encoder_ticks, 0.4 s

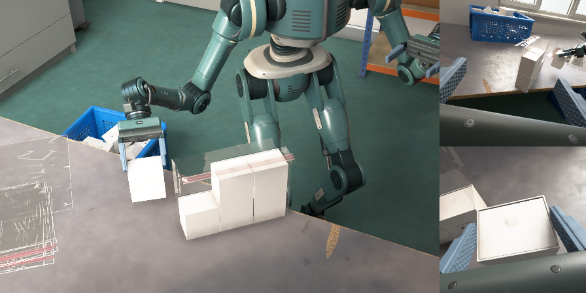R joints 0 26 59 105 -129 81 -34, 384 -608 148, 82 -12 -56, -14 -99 0, 89. L joints 17 21 4 128 -95 70 -31, 430 109 319, 43 -90 -7, -90 -42 -4, 110. Torso joints 337. Camera 1545 -754 1104, -75 23 -62, 31 95 -3
2048,2349,2716,3240,586,2974,1662,89,2243,2290,2093,3509,966,2843,1700,110,337

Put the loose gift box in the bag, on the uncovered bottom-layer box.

2112,2488,2715,3268,636,3112,1770,88,2241,2290,2094,3508,966,2842,1697,110,339
